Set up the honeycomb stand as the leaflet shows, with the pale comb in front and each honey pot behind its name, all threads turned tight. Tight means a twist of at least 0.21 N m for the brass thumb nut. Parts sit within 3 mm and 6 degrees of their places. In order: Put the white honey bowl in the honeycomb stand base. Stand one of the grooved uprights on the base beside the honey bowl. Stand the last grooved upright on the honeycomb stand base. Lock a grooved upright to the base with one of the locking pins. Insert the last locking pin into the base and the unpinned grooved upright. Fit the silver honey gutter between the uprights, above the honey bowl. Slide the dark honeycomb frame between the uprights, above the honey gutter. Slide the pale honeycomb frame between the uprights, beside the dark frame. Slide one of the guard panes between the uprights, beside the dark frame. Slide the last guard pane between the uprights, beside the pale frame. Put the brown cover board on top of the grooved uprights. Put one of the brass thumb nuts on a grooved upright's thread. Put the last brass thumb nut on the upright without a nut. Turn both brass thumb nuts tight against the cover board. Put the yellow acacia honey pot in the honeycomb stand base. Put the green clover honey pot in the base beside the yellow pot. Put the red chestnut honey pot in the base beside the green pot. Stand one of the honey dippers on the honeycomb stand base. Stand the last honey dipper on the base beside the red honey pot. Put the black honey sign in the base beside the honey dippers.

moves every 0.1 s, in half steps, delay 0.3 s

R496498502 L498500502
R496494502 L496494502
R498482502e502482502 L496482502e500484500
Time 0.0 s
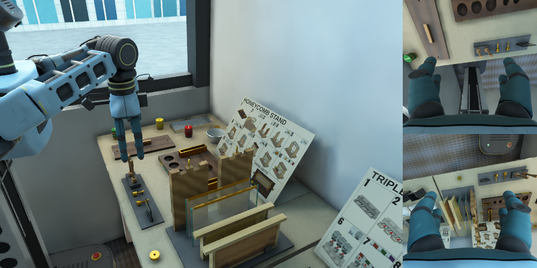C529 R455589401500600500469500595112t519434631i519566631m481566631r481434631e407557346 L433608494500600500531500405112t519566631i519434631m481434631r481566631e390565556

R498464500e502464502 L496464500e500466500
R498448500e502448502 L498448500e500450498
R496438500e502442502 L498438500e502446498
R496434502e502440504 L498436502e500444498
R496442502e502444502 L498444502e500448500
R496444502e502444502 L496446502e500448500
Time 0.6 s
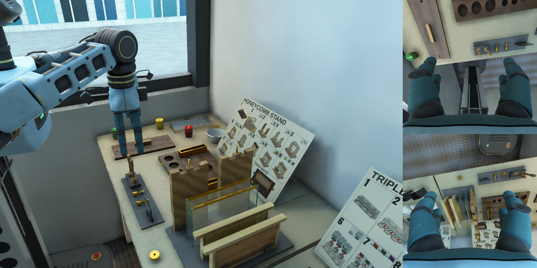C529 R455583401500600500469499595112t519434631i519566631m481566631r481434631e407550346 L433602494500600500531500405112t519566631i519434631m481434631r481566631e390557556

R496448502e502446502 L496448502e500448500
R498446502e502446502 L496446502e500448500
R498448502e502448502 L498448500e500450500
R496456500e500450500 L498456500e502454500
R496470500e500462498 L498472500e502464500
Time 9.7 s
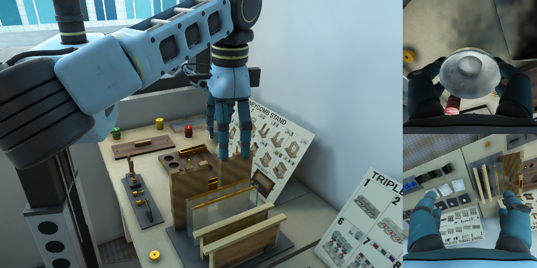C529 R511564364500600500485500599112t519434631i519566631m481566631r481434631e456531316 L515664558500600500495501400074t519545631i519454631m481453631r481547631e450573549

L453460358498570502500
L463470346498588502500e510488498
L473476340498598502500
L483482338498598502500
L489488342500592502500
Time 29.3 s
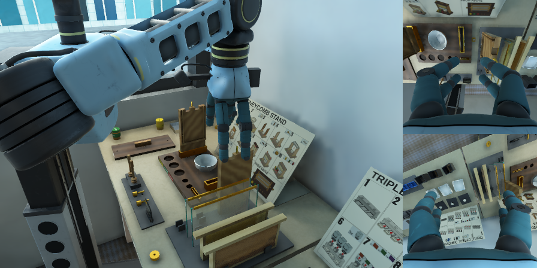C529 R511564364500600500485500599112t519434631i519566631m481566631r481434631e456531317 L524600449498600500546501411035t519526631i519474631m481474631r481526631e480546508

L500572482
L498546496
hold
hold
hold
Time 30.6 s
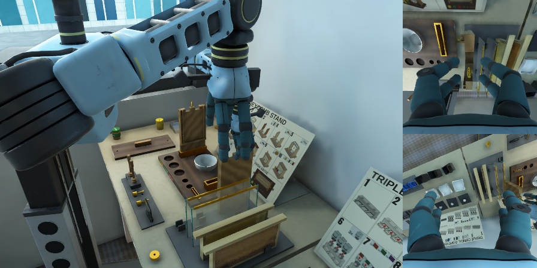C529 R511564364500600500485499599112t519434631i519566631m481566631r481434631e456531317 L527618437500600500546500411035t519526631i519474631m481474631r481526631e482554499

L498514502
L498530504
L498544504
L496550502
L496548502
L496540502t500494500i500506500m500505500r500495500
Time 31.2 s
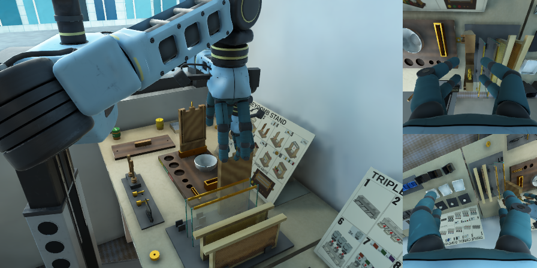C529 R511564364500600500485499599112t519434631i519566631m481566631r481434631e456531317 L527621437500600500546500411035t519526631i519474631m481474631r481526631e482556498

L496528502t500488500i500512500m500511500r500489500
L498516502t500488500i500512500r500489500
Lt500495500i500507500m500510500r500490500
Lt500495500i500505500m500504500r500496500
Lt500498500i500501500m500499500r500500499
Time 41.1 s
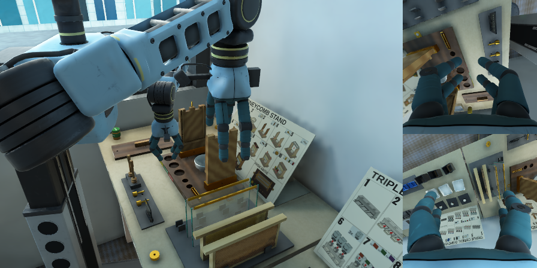C529 R511564364500600500485500599112t519434631i519566631m481566631r481434631e456531316 L469633447500600508400500498027t519522631i519478631m481479631r481522631e478559515

L392618515506604496500
L374598521504594496500
L364574523502580498500
L376550521500562498500
L402532517500544500500
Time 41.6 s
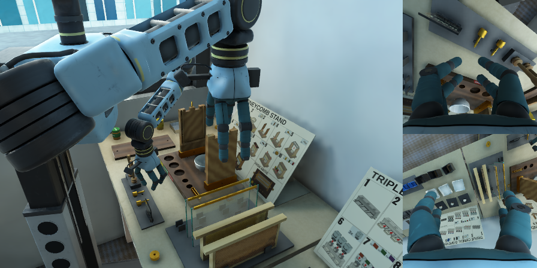C529 R511564364500600500485500599112t519434631i519566631m481566631r481434631e456531317 L450661448510599510429500570027t519522631i519478631m481479631r481522631e479571500

L436518512500526500500
L466508506
hold
hold
hold
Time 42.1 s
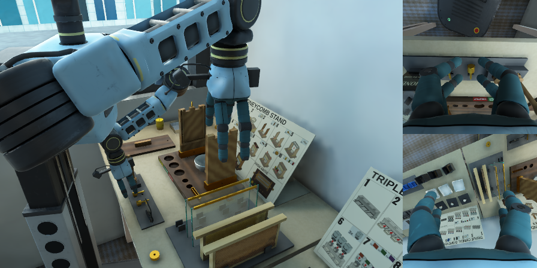C529 R511564364500600500485499599112t519434631i519566631m481566631r481434631e456531317 L431669451514599507455500589027t519522631i519478631m481479631r481522631e477579489

hold
L498500502
L498502502
hold
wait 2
L500514502e496510506
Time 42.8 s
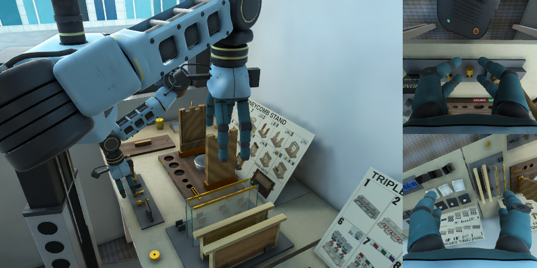C529 R511564364500600500485499599112t519434631i519566631m481566631r481434631e456531317 L431669451513599507455500589027t519522631i519478631m481479631r481522631e477580489

L502530504
L502538504
L502536504e488526514
L500528504e488526520
L500520504e488524524
Le492514514
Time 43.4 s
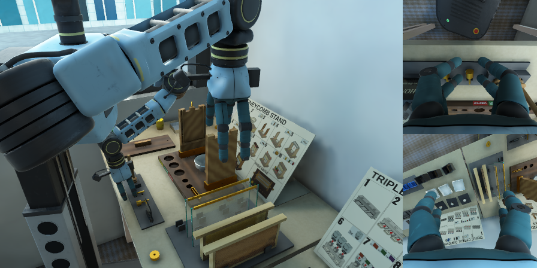C529 R511564364500600500485499599112t519434631i519566631m481566631r481434631e456531317 L431673451513599507455500589027t519522631i519478631m481479631r481522631e476582490

Lt500495500i500505500m500504500r500495500
Lr500491500
Lt500495500i500505500r500496500
Lt500494499i500505500m500504500r500496500
Lt500494499i500505500m500504500r500496500
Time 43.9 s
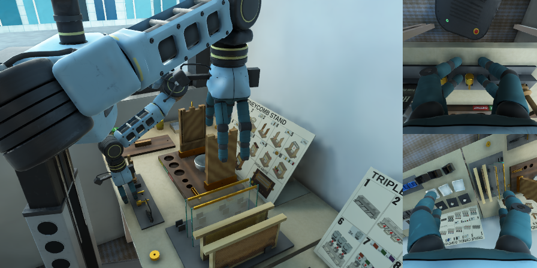C529 R511564364500600500485499599112t519434631i519566631m481566631r481434631e456531317 L432676452513599507455500589026t519521631i519479631m481479631r481521631e474586493

Lt500494500m500504500
Lm500504500
Lm500504500r500501500
Lt500499499i500502499m500502499r500498499
Lt500496498i500507498m500507498r500493498
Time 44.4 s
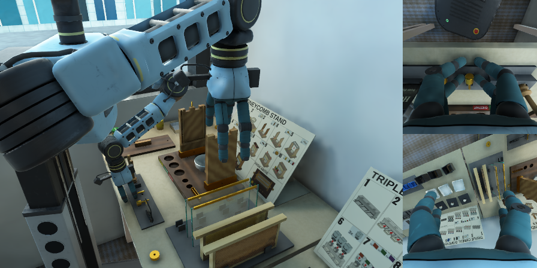C529 R511564364500600500485499599112t519434631i519566631m481566631r481434631e456531317 L432676452514599507455500589011t519514631i519486631m481483631r481515631e474586493

Lt500495498i500508497m500508497r500491497
Li500506498
Lm500507498
hold
hold
L500488502500494500500
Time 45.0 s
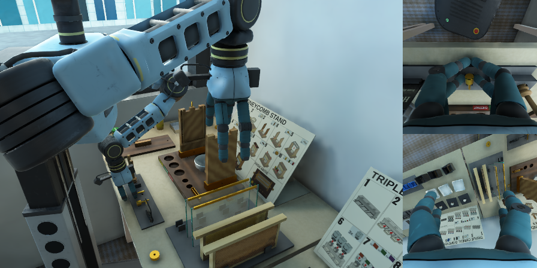C529 R511564364500600500485499599112t519434631i519566631m481566631r481434631e456531317 L432676452514599507455500589000t519508629i519494629m481484630r481514630e474586493

L504472502500484500500
L516458500498460500500r500493498
L528454500498432500500
L536460500498410500500
L540466502498396498500
L540470504500392498500e480516564
L540474506500390496500
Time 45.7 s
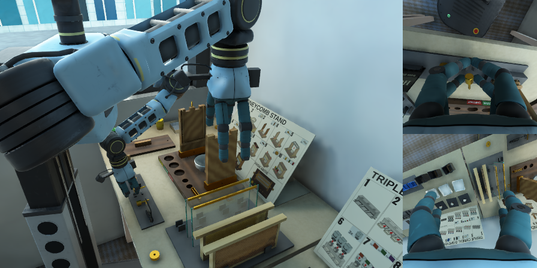C529 R511564364500600500485499599112t519434631i519566631m481566631r481434631e456531317 L434671451512599509438500578000t519508629i519494629m481484630r481514630e475584497

L538476508500390496500
L536478508500390496500
L534478510500390498500
L532478510500390498500
L532480512502390498500
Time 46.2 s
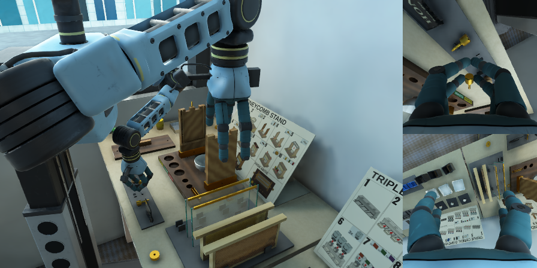C529 R511564364500600501485499599112t519434631i519566631m481566631r481434631e456531316 L444663452502599515400502502000t519508629i519494629m481484630r481514630e470587513

L530480510502392498500
L530480512502392498500
L528480512502390498500
L528482514502390498500
L528482514502390498500
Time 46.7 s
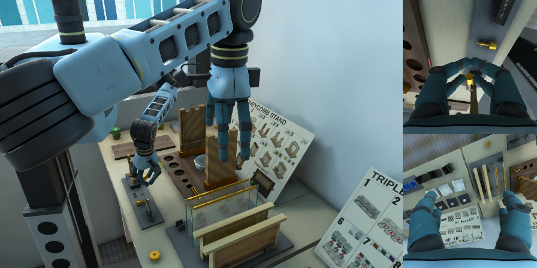C529 R511564364500600501485499599112t519434631i519566631m481566631r481434631e456531316 L450659454491599513425502433000t519508629i519494629m481484630r481514630e465589521

L528482516502390498500
L528480516502390498500
L528480516502390500500
L528480516502392500500
L528480518502392502500
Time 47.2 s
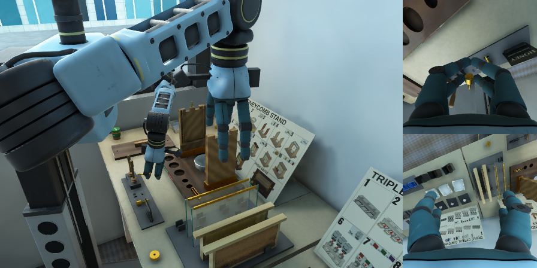C529 R511564364500600501485499599112t519434631i519566631m481566631r481434631e456531316 L457655457484599503507504400000t519508629i519494629m481484630r481514630e457591531

L528478518502390502500
L528478520502390502500
L530476520502390502500
L530476524500390502500
L534474524500390502500
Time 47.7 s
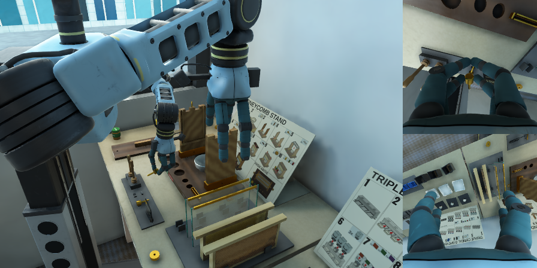C529 R511564364500600501485499599112t519434631i519566631m481566631r481434631e456531316 L464650460486599492578506437000t519508629i519494629m481484630r481514630e449592538

L536472528500392502500
L540468532500400504500
L550458544498420504500
L562448556498444506500
L578436574496470506500
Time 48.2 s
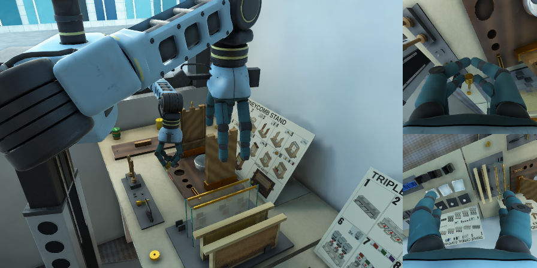C529 R511564364500600501485499599112t519434631i519566631m481566631r481434631e456531316 L471645464493598484600508506000t519508629i519494629m481484630r481514630e443591542

L589424589496486508500
L593416603496496508500
L589414611496500508500
L581416619494500506500
L573418626496500506500
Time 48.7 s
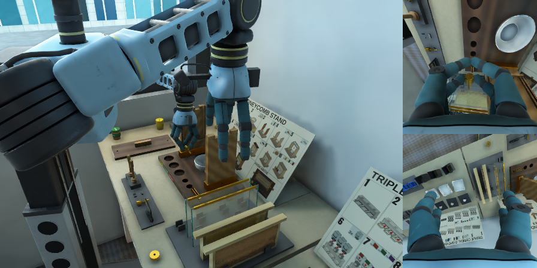C529 R511564364500600500485499599112t519434631i519566631m481566631r481434631e456531316 L485634477496598480588513545000t519508629i519494629m481484630r481514630e441585548

L565420632496500506500
L555422636
L543428642498502504500
L531434646498500504500
L515446650
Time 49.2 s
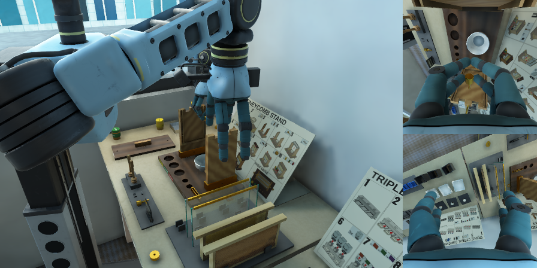C529 R511564364500600500485500599112t519434631i519566631m481566631r481434631e456531316 L504614505490597476587520545000t519508629i519494629m481484630r481514631e443573553

L497462646e486460516
L477490630e470468520
L459520610e456480522
L443556582e440496522
L434584556e430498522
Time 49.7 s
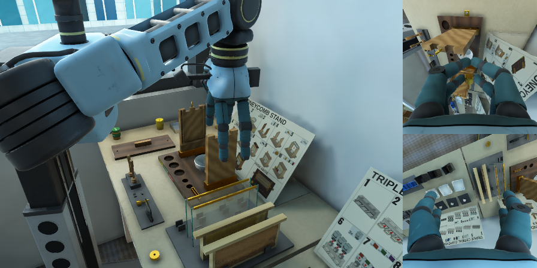C529 R511564364500600500485500599112t519434631i519566631m481566631r481434631e456532316 L509602536488596473587523544000t519508629i519494629m481484630r481514631e440565556

L430614528e428504518
L430634506e434512512
L436648486
L442652474
L452654466
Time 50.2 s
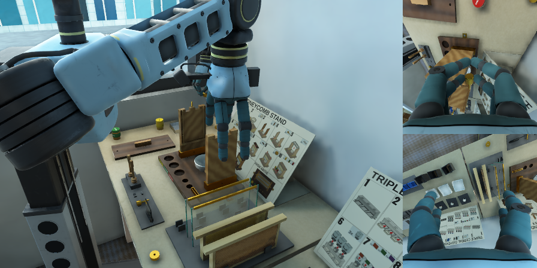C529 R511564365500600500485500599112t519434631i519566631m481566631r481434631e456532316 L499614551488596474587523544000t519508629i519494629m481484630r481514631e429564560

L458654462
L466648460
L472636464
L478610472
L484580482
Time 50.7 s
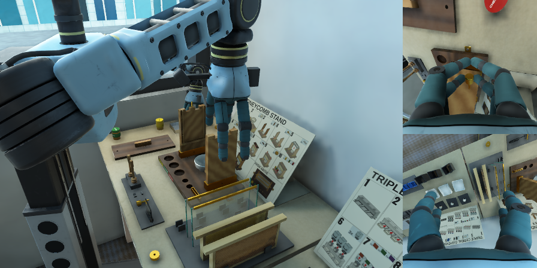C529 R511564364500600500485500599112t519434631i519566631m481566631r481434631e456531316 L486651545487596475587523544000t519508629i519494629m481484630r481514631e422572559

L490544490
hold
hold
hold
hold
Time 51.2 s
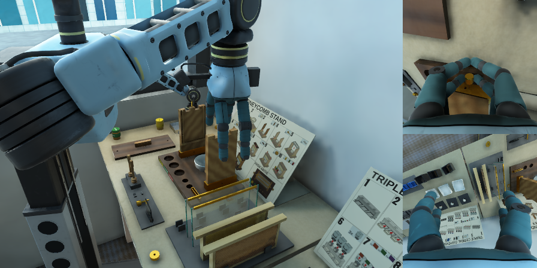C529 R511564364500600500485500599112t519434631i519566631m481566631r481434631e456531316 L483670541488596475587523544000t519508629i519494629m481484630r481514631e424578557

hold
hold
L500498498
hold
hold
L498498498
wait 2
L490498494
L482496490
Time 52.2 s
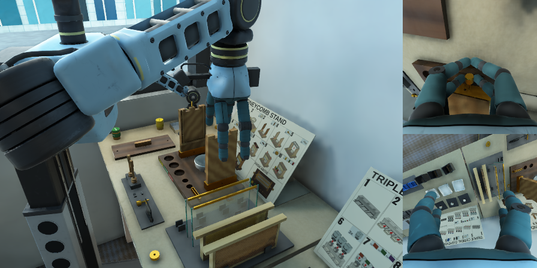C529 R511564364500600500485500599112t519434631i519566631m481566631r481434631e456531316 L483670540488596475587523544000t519508629i519494629m481484630r481514631e424578557

L482496490498500498500
L490498492
L498500494
L502500494
L502498494
L502498492
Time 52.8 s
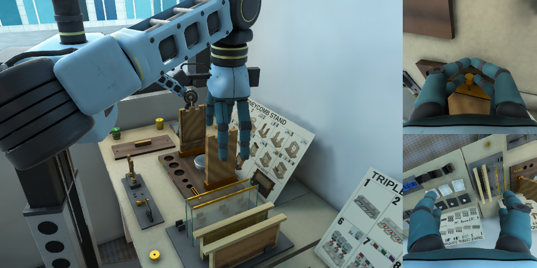C529 R511564364500600500485500599112t519434631i519566631m481566631r481434631e456531316 L481670539489596474587522544000t519508629i519494629m481484630r481514631e422577558

L504498490
L504498488
L506500486
L506500486
L506500484
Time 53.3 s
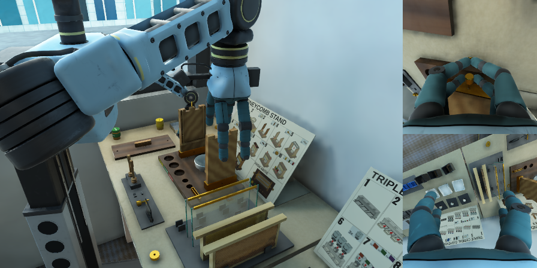C529 R511564364500600500485500599112t519434631i519566631m481566631r481434631e456531316 L482670537489596474587522544000t519508629i519494629m481484630r481514631e423578557

L506498484
L506498484
L506498484
L506500484
L506500484498500500500
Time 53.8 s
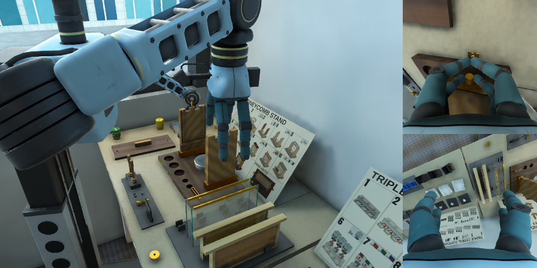C529 R511564364500600500485500599112t519434631i519566631m481566631r481434631e456531316 L483670534489596474587522544000t519508629i519494629m481484630r481514631e424579557

L504500488
L502500492498500498500
hold
L500498496
hold
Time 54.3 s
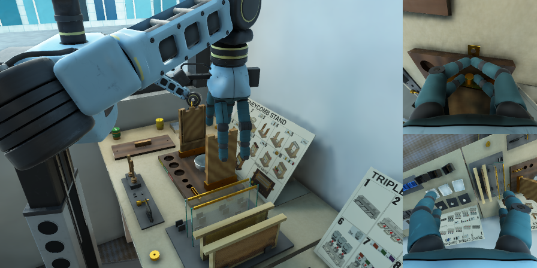C529 R511564364500600500485500599112t519434631i519566631m481566631r481434631e456531316 L485670531488596473587523544000t519508629i519494629m481484630r481514630e425580556

hold
hold
Lt500501500i500499500m500506498r500494498
Lt500505501i500494501m500502499r500499499
Lt500509501i500489502m500498500r500504500
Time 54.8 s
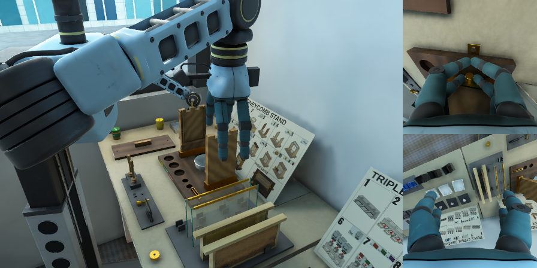C529 R511564365500600500484500599112t519434631i519566631m481566631r481434631e456531317 L485670531489596473587522544000t519508629i519494629m481484630r481514630e425580556

Lt500509502i500488502m500497501r500505501
L498500500t500508502m500497501
Lt500507502i500496501m500497501r500504501
Lt500507501
Lt500507501m500498500
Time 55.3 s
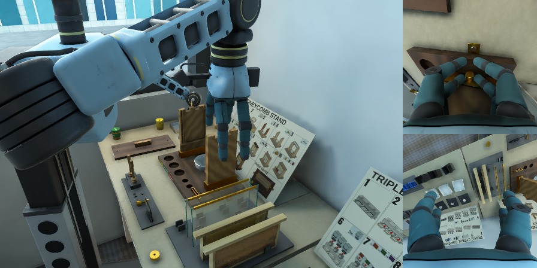C529 R511564364500600500485500599112t519434631i519566631m481566631r481434631e456531316 L485670531489596473587522544015t519515630i519484631m481482631r481517631e425580556

L500488506t500507502m500499500
L500468516t500507502r500501500
L500446536m500501500
L494436558t500498500r500499500
L489440584t500496499
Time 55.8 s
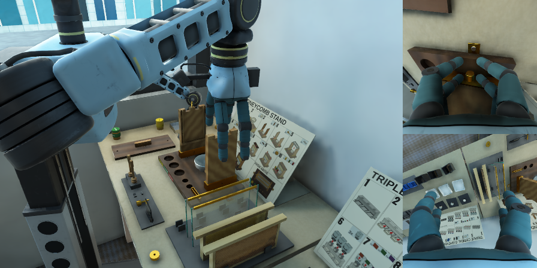C529 R511564364500600500485500599112t519434631i519566631m481566631r481434631e456531317 L485668532489596473587522544025t519522632i519481631m481480631r481520631e424579556

L481452608
L479468608
L481480592
L486488560
L492494530
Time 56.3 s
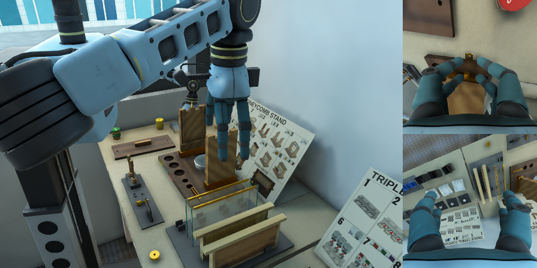C529 R511564364500600500485500599112t519434631i519566631m481566631r481434631e456531316 L483657547490596473587522544023t519520631i519481631m481481631r481520631e420572559

hold
hold
hold
hold
hold
B500499504
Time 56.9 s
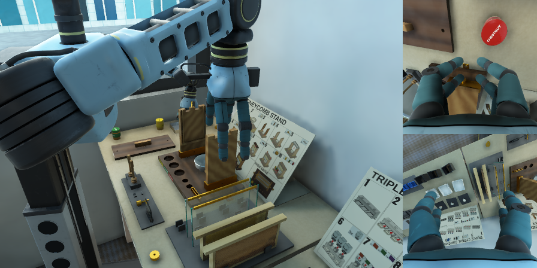C529 R511564364500600500485500599112t519434631i519566631m481566631r481434631e456531316 L481656557489596473587522544022t519520631i519481631m481481631r481519631e419570560

B499495513
L498498500 B497490527
B496486540
B495482552
B495478562
B494474570
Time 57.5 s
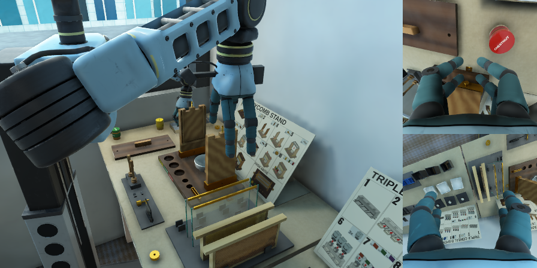C529 R515564369500600500478500597112t519434631i519566631m481566631r481434631e463531317 L472656559491596472584522550022t519520631i519481631m481481631r481519631e410570557

B494473576
B494472579
B494472579
B493472576
B494474571
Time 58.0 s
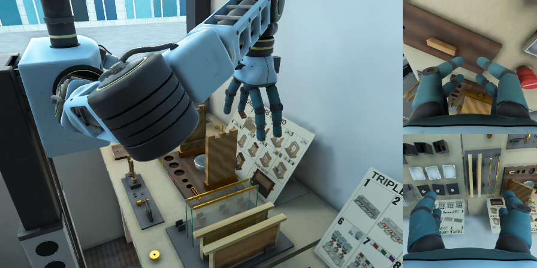C529 R527564383500600500456500590112t519434631i519566631m481566631r481434631e485531320 L442655559498596471571522567022t519520631i519481631m481481631r481519631e385570545

B495477564
B495481555
B496485543
B497489531
B499494517
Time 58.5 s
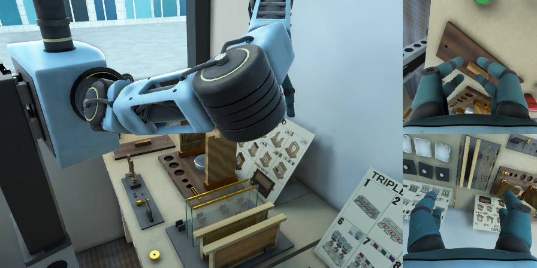C529 R535564401499600500435500576112t519434631i519566631m481566631r481434631e512531331 L409655550505596471551522583022t519520631i519481631m481481631r481519631e356570522

hold
hold
hold
hold
hold
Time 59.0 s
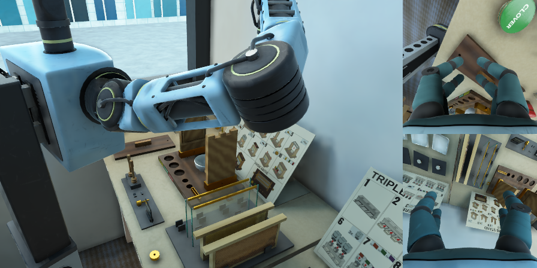C529 R537564408499600500429500571112t519434631i519566631m481566631r481434631e521531337 L399656546507596472545522587022t519520631i519481631m481481631r481519631e347570512

hold
hold
hold
R478508504t500506500i500494500m500494500r500506500 L506478502502502500500t500506500i500494500m500494500r500506500
R452518510t500512500i500488500m500488500r500512500e506512502 L518456506504504498500t500517500i500482500m500482500r500518500
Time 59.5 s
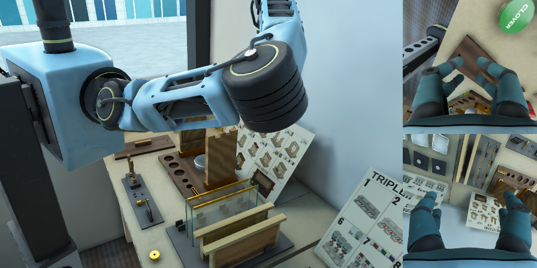C529 R537564408500600500429500571112t519434631i519566631m481566631r481434631e520531336 L399655546507596472545522587022t519520631i519481631m481481631r481519631e347570512

R416534521500498500500t500511500i500489500m500489500r500511500e510516506 L546432508510508496500t500528500i500471500m500471500r500528500
R388546529500490500500t500511500i500489500m500489500r500511500 L574418506514514494500t500534500i500464500m500464500r500535500
R374554535500464500500t500511500i500489500m500489500r500511500 L600410501518518492500t500524500i500472499m500472499r500528499
R370556539500432502500t500511500i500489500m500489500r500511500 L616408499520520488500t500514499
R378552539500408504500t500511500i500490500m500490500r500510500 L618414497520520488500
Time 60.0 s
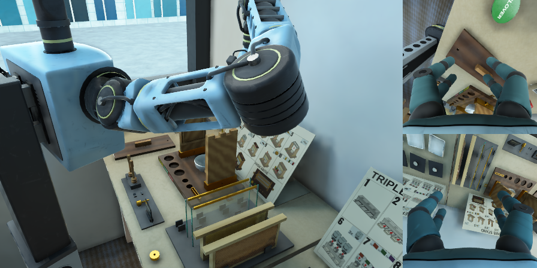C529 R525568411500600500428500570090t519447631i519553632m481553632r481447632e522533337 L406646548508597476549517586077t519548632i519455633m481455632r481545633e348568513

R390548539502394504500t500511500i500490500m500490500r500510500 L610422497516516490500
R404546537502390504500t500511500i500489500m500489500r500511500e508462562 L588438497512512492500
R412544537502388504500t500512499i500489499m500489499r500511499 L564454498508508494500
R420542537500390502500t500512499i500489499m500489499r500511499 L536474498
R426540536500388502500t500505500i500488500m500488500r500512500
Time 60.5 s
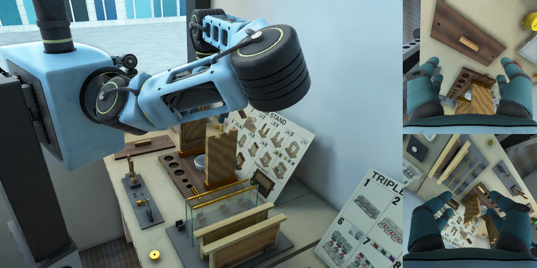C529 R502579419501600499403501523060t519464632i519540632m481540632r481460632e524528345 L428630548512598487560503580107t519562631i519438631m481438631r481562631e354569516

R432540538502388502500t500504500i500493500m500493500r500507500
R436540538502388502500t500503500i500495500m500495500r500505500e507490586
R440542540502390502500i500496499m500496499r500503499e503494588
R444542540502390502500t500508498i500487497m500487497r500513497e501500590
R448542540502390502500t500502499i500496499m500496499r500504499e499512590
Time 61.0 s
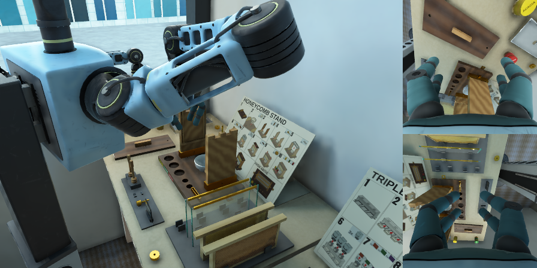C529 R485589429501600499422500437032t519476631i519525631m481525631r481475631e526521366 L434625548513599489562500578107t519562631i519438631m481438631r481562631e360570517

R452542540500388502500t500507498i500490497m500490497r500511497e499518588
R454544540502388502500t500497501i500504501m500504501r500496501e497524584 L500498496
R458546540502388502500i500505502m500505502r500495502e493528580
R460548538502388502500
R462550538502388500500
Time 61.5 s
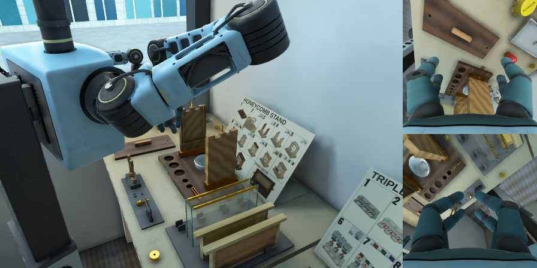C529 R475597437501600499484499401016t519483629i519515629m481515629r481485629e525521382 L434626548514598489562500578107t519562631i519438631m481438631r481562631e359570517

R464552536502390500500
R464554534502390500500
R466556530502390502500
R466560528502388502500e480538556
R468562524502388502500
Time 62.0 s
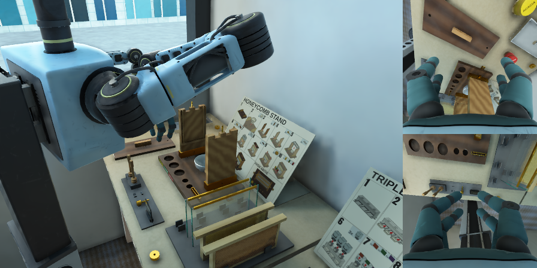C529 R467608446501600499562499421026t519479631i519521631m481521631r481479631e523528399 L434625548514598489562500579107t519562631i519438631m481438631r481562631e359570517

R468564518502388500500
R468566512502388500500
R466568506502388500500
R466570500500390500500
R464572492498390500500
